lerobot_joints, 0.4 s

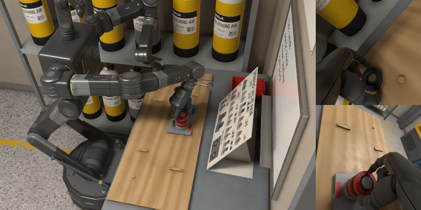R joints 97 -2 -108 45 95 -116 164, 544 -96 922, 0 0 -100, -51 -86 0, 32, tips 15 15 124, 15 78 125, 6 45 63, -10 43 56, -22 42 51. L joints 105 42 -126 131 66 -99 164, 349 258 849, 0 0 -100, -31 -95 0, 46, tips 15 -5 124, 15 -88 125, 7 -44 74, -10 -40 66, -21 -39 60. Torso joints 268. Base. Camera 734 -1142 2049, -20 68 -70, 97 23 -5
{"right_j1.pos": 97.4, "right_j2.pos": -1.6, "right_j3.pos": -107.6, "right_j4.pos": 44.5, "right_j5.pos": 95.3, "right_j6.pos": -116.0, "right_j7.pos": 163.5, "right_grip.pos": 33, "right_thumb_x.pos": 14.8, "right_thumb_y.pos": 14.7, "right_thumb_z.pos": 124.4, "right_index_x.pos": 15.2, "right_index_y.pos": 78.2, "right_index_z.pos": 125.4, "right_middle_x.pos": 6.1, "right_middle_y.pos": 45.0, "right_middle_z.pos": 62.7, "right_ring_x.pos": -10.0, "right_ring_y.pos": 43.2, "right_ring_z.pos": 56.2, "right_little_x.pos": -22.1, "right_little_y.pos": 42.0, "right_little_z.pos": 51.2, "left_j1.pos": 104.9, "left_j2.pos": 42.1, "left_j3.pos": -125.8, "left_j4.pos": 131.3, "left_j5.pos": 65.9, "left_j6.pos": -98.8, "left_j7.pos": 163.6, "left_grip.pos": 47, "left_thumb_x.pos": 15.3, "left_thumb_y.pos": -5.4, "left_thumb_z.pos": 124.2, "left_index_x.pos": 15.4, "left_index_y.pos": -88.0, "left_index_z.pos": 125.1, "left_middle_x.pos": 6.5, "left_middle_y.pos": -44.0, "left_middle_z.pos": 73.7, "left_ring_x.pos": -10.1, "left_ring_y.pos": -40.2, "left_ring_z.pos": 65.9, "left_little_x.pos": -21.0, "left_little_y.pos": -38.7, "left_little_z.pos": 59.8, "t1.pos": 267.6, "forward.pos": 0.0, "left.pos": 0.0, "turn_left.pos": 0.0}

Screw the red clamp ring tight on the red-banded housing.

{"right_j1.pos": 102.1, "right_j2.pos": 1.0, "right_j3.pos": -113.8, "right_j4.pos": 56.5, "right_j5.pos": 95.5, "right_j6.pos": -109.4, "right_j7.pos": 154.5, "right_grip.pos": 38, "right_thumb_x.pos": 14.8, "right_thumb_y.pos": 11.4, "right_thumb_z.pos": 124.4, "right_index_x.pos": 15.0, "right_index_y.pos": 81.4, "right_index_z.pos": 125.4, "right_middle_x.pos": 6.1, "right_middle_y.pos": 45.1, "right_middle_z.pos": 62.7, "right_ring_x.pos": -10.2, "right_ring_y.pos": 43.5, "right_ring_z.pos": 56.0, "right_little_x.pos": -21.7, "right_little_y.pos": 42.0, "right_little_z.pos": 51.2, "left_j1.pos": 104.9, "left_j2.pos": 42.2, "left_j3.pos": -125.8, "left_j4.pos": 131.4, "left_j5.pos": 66.0, "left_j6.pos": -98.9, "left_j7.pos": 163.6, "left_grip.pos": 47, "left_thumb_x.pos": 15.5, "left_thumb_y.pos": -5.7, "left_thumb_z.pos": 124.2, "left_index_x.pos": 15.5, "left_index_y.pos": -87.9, "left_index_z.pos": 125.1, "left_middle_x.pos": 6.5, "left_middle_y.pos": -44.0, "left_middle_z.pos": 73.8, "left_ring_x.pos": -10.2, "left_ring_y.pos": -40.0, "left_ring_z.pos": 65.2, "left_little_x.pos": -20.7, "left_little_y.pos": -38.6, "left_little_z.pos": 59.9, "t1.pos": 267.2, "forward.pos": 0.0, "left.pos": -0.1, "turn_left.pos": 0.0}
